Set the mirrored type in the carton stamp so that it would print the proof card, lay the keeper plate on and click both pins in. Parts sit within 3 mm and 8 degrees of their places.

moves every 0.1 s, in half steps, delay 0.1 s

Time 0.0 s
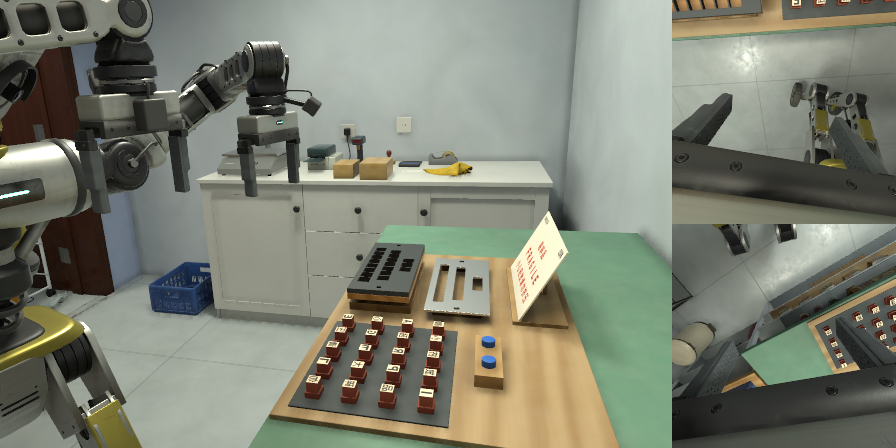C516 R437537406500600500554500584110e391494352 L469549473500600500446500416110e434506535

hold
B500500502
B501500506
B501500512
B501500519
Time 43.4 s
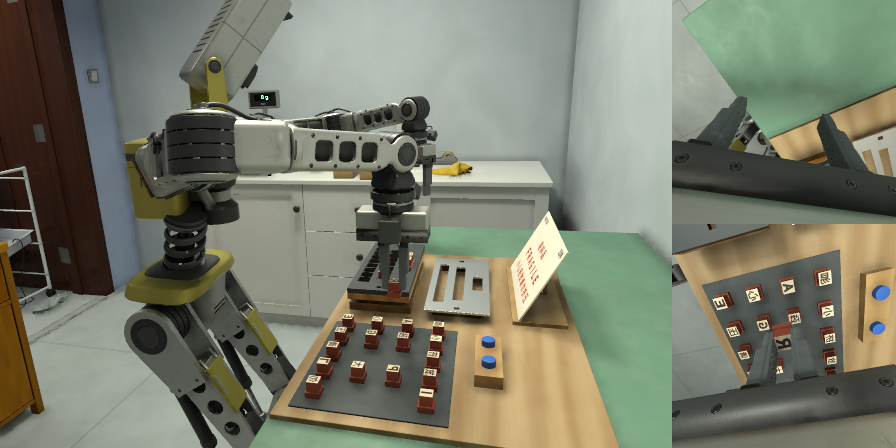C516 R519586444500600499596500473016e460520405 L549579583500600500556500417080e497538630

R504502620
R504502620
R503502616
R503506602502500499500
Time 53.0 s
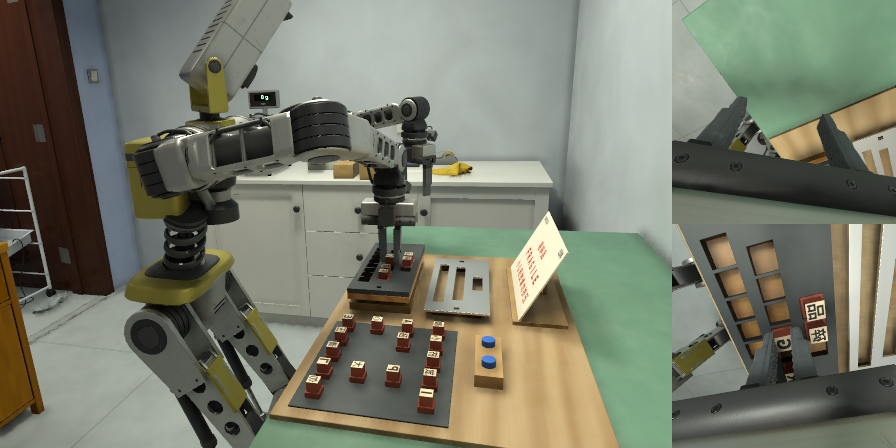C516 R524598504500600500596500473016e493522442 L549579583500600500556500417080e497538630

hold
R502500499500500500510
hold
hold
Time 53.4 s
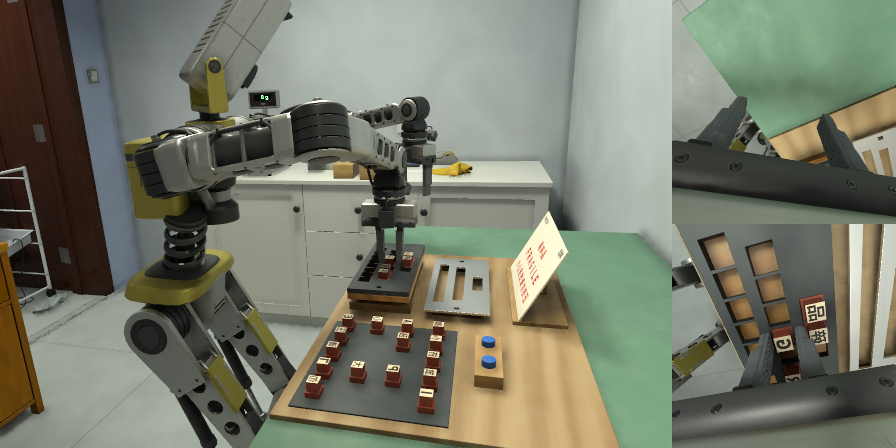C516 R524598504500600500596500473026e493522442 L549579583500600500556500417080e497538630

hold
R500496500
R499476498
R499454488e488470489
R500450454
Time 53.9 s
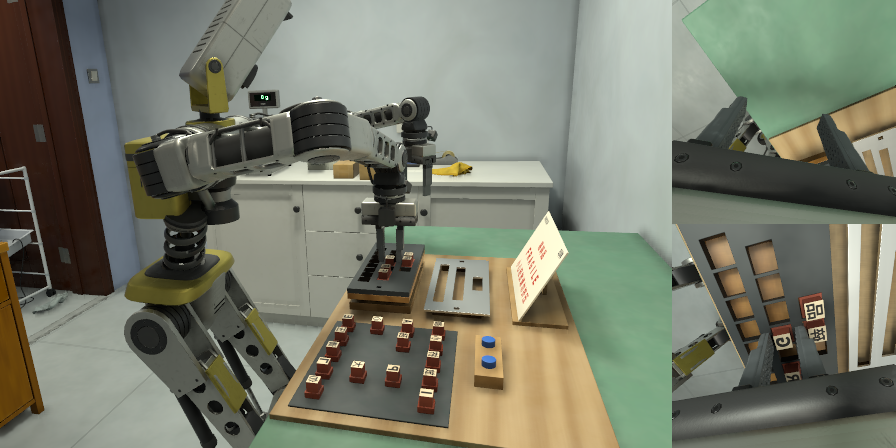C516 R524596503500600500596500473026e492521442 L549579583500600500556500417080e497538630

R500462413500500500503
R499482387
R498498376
R499504373
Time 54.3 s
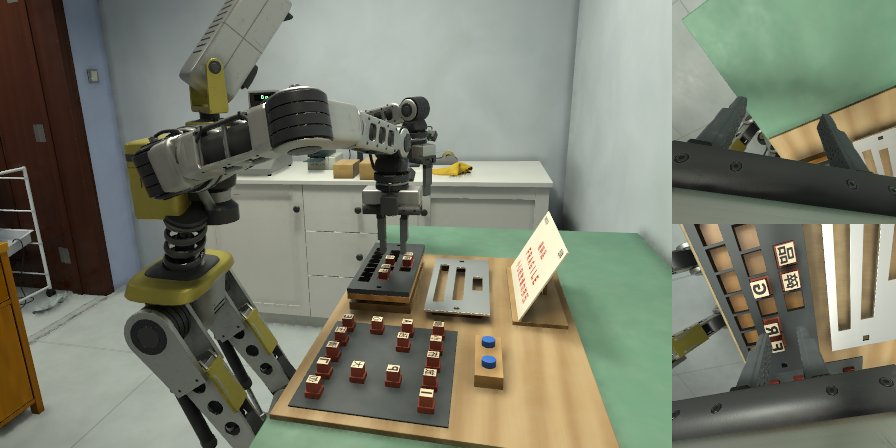C516 R524588487500600500596500473029e484517429 L549579583500600500556500417080e497538630

R501504372e439508430
R501504372e437506439
R501504372
R501506372498500501503
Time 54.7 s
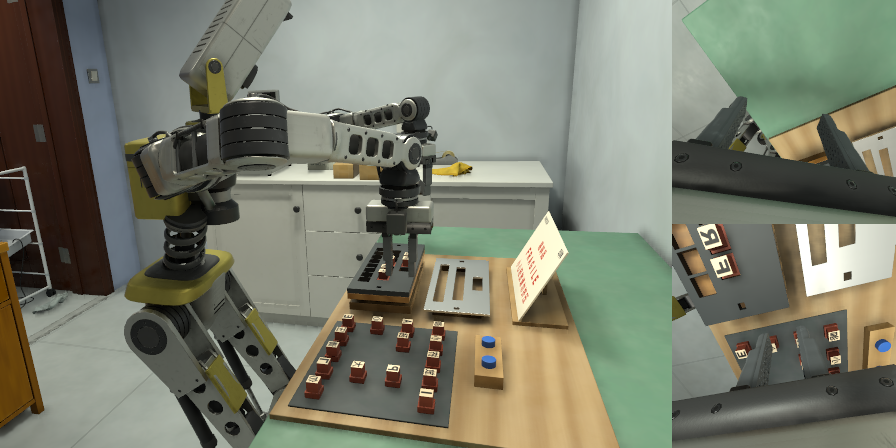C516 R524589458500600500596500473029e470519412 L549579583500600500556500417080e497538630

R501506372
R499504373
R500504375e460512476
R502506374e470506484
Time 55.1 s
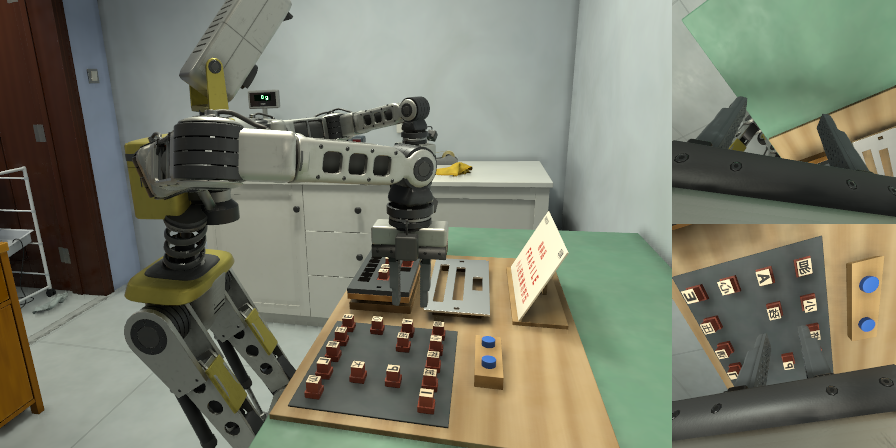C516 R524590430500600500596500473032e458523403 L549579583500600500556500417080e497538630

R501510376
R500524396
R500540421
R501540451
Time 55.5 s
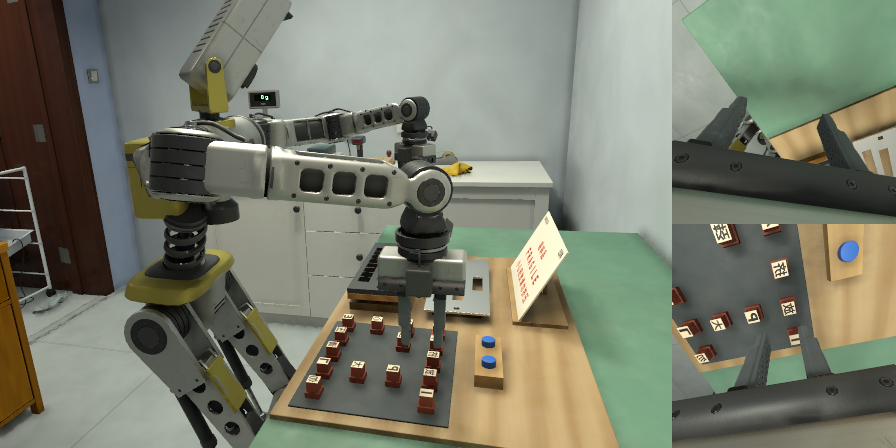C516 R525593404500600500596500473032e454526400 L549579583500600500556500417080e497538630

R500532476
R502516492
R501504497
R500500500
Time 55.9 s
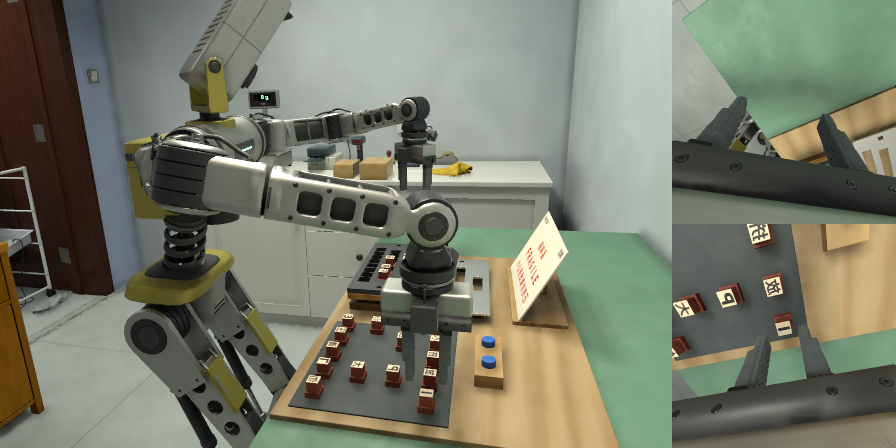C516 R525600396500600500596500473032e454529400 L549579583500600500556500417080e497538630

hold
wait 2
R499520503
R499538503
R500540500
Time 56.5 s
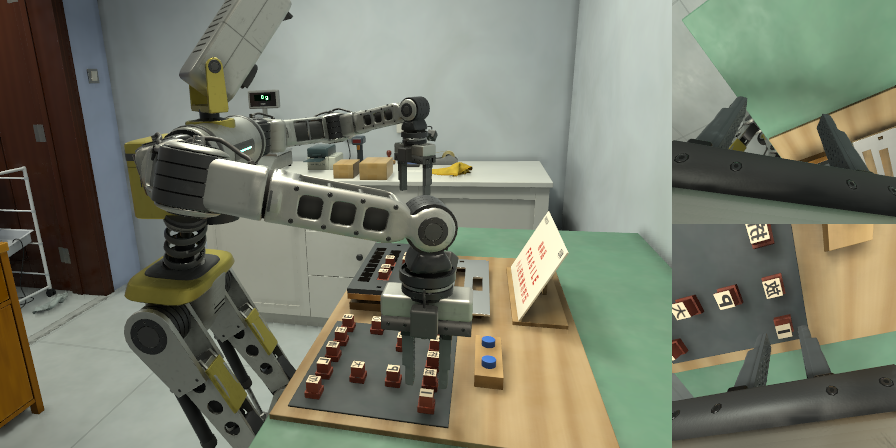C516 R524603397500600500596500473032e454530400 L549579583500600500556500417080e497538630

R500530500502498499500
R500516500
R500506500500500500500
hold
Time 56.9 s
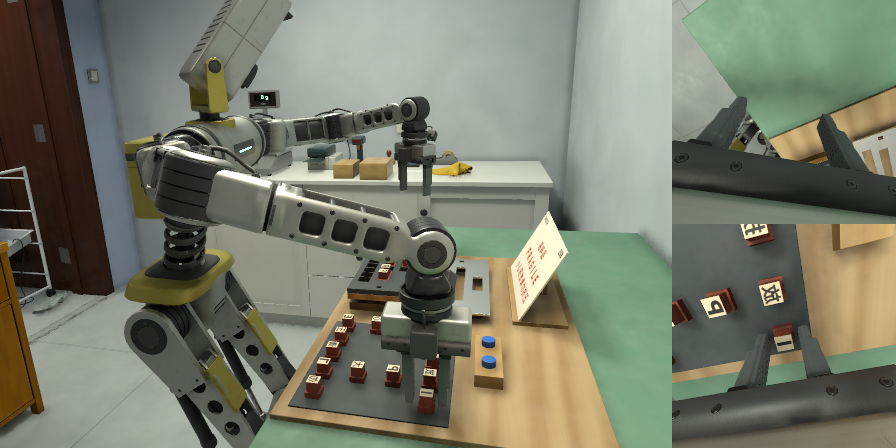C516 R524608397500600500596500474032e455533400 L549579583500600500556500417080e497538630

R500500500500500500478
hold
hold
hold
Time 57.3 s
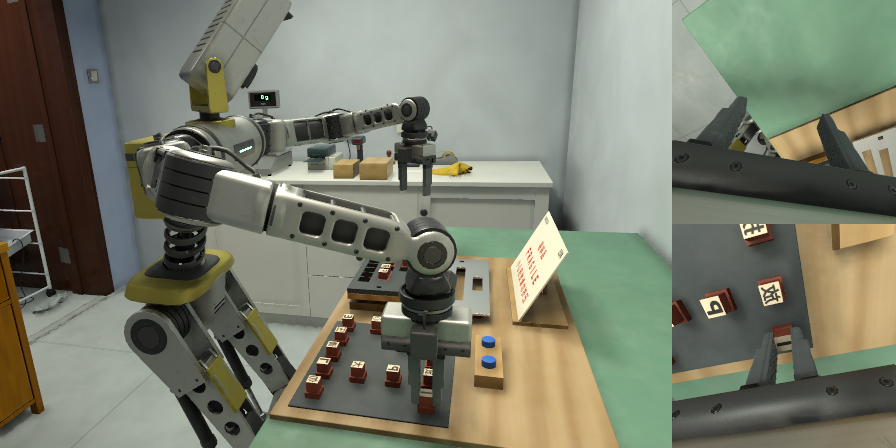C516 R525608397500600500596500474016e455533400 L549579583500600500556500417080e497538630

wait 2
R500474500500500500490
R499444503
R500416514
R501402531e491460501
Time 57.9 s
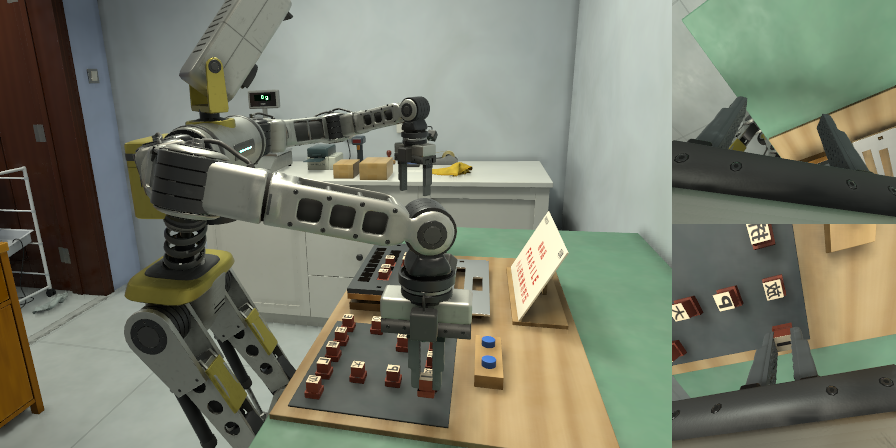C516 R524600397500600500596500474016e454531400 L549579583500600500556500417080e497538630

R501424567e499460506
R500456604e508472509
R502482621
R503496626
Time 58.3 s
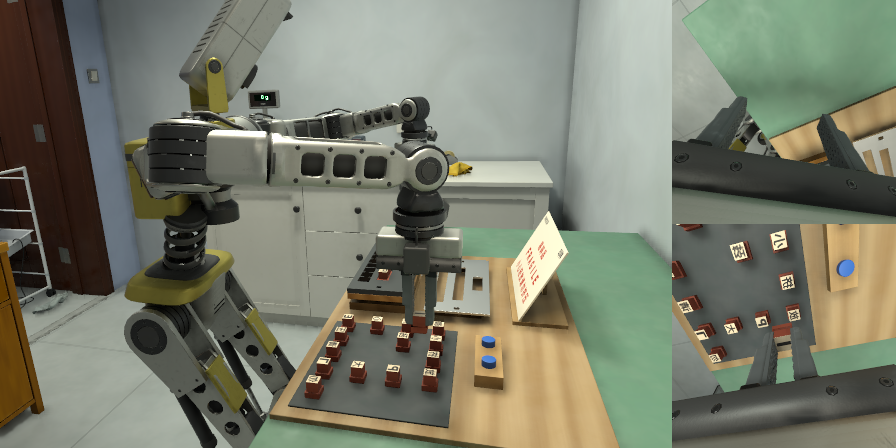C516 R525586414500600500596500474016e454523401 L549579583500600500556500417080e497538630

R501502627
R501502627
R503502626
R503502626e556480544
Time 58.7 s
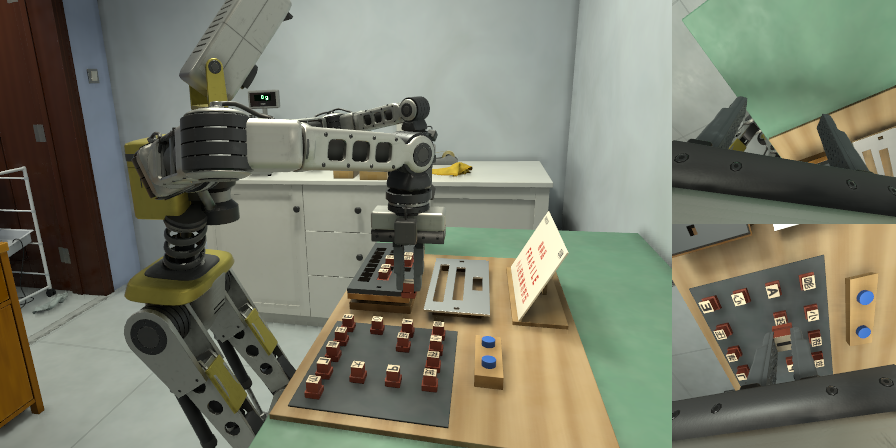C516 R525586443500600500596500474016e462521406 L549579583500600500556500417080e497538630

R501500627
R501500627
R502502624
R502502624
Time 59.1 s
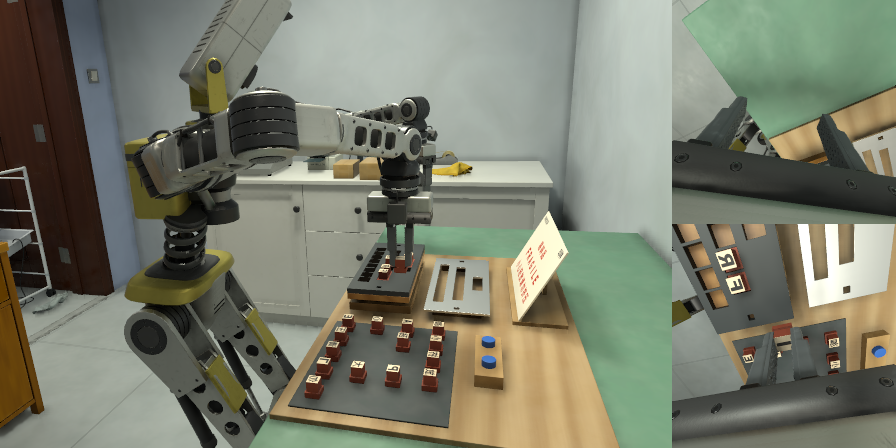C516 R525586471500600500596500474016e475517417 L549579583500600500556500417080e497538630

R503500626e557488585
R503500623
R502504607
R501508588
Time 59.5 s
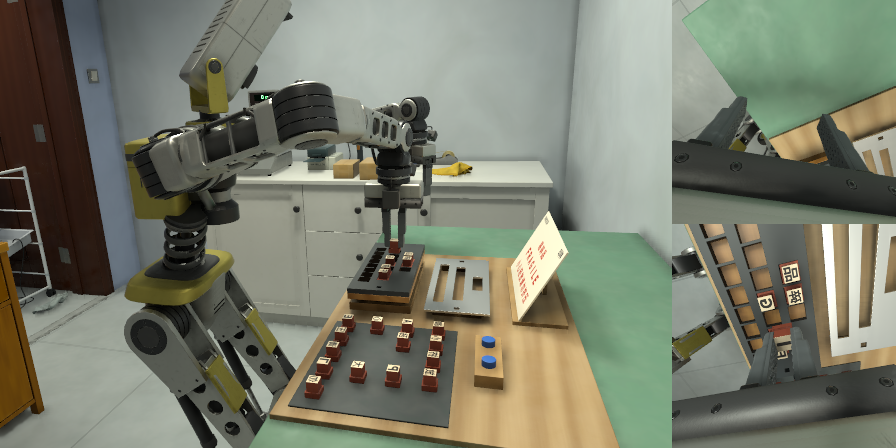C516 R525586498500600500596500474016e488515435 L549579583500600500556500417080e497538630

R501514559
R500516536
R501512516
hold
